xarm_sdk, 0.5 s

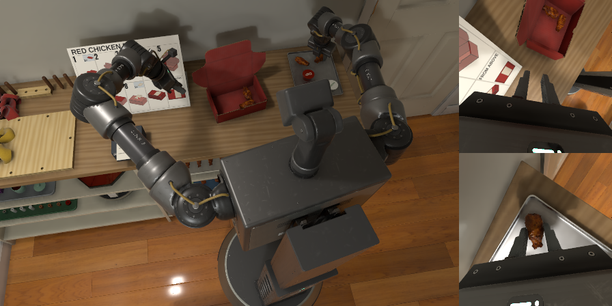R 690 -468 25, 17 -26 -95, -84 -55 1, 33. L 616 187 181, 0 -46 -89, -98 -17 9, 24. Base. Camera -205 249 1226, 43 -13 -90, -33 -94 -3
right.set_servo_cartesian([690.1, -467.8, 24.6, 179.7, -18.0, -56.7])
right.set_gripper_position(252)
left.set_servo_cartesian([615.7, 186.7, 181.5, 174.2, -27.1, -77.6])
left.set_gripper_position(186)
base.move(0.0, 0.0, 0.0)

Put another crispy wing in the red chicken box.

right.set_servo_cartesian([689.0, -466.1, 71.0, 179.7, -18.0, -54.3])
right.set_gripper_position(0)
left.set_servo_cartesian([615.5, 187.0, 181.5, 174.2, -27.1, -77.6])
